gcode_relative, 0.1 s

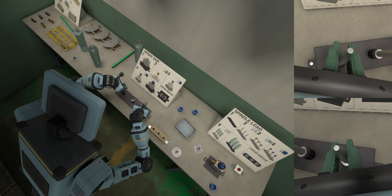R 627 -112 86, 71 27 -65, 35 -94 -1, 15. L 635 97 111, 54 -20 -82, -34 -94 0, 15. Base. Camera 239 -385 1190, 37 24 -90, 67 -74 7

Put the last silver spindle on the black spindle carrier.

T1 G91 G1 X0.3 Y0.3 Z-1.6 A0.0 B0.0 C0.0 S0.0
T2 G91 G1 X0.0 Y0.0 Z0.0 A0.0 B0.0 C0.0 S0.3
